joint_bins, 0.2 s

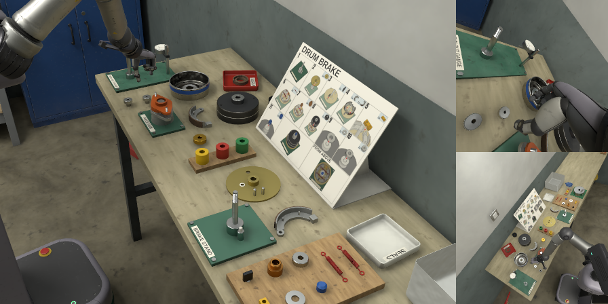R joints 132 8 25 114 43 21 -61, 496 -13 109, 0 0 -100, 95 32 0, 29, tips 13 10 104, 12 68 105, 5 37 63, -8 34 56. Torso joints 835. Base. Camera -153 -1407 898, 47 66 -59, 82 -58 0

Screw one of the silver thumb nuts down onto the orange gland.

102 143 133 107 83 94 103 94 128 128 128 128 128 128 128 128 128 128 128 128 128 128 128 128
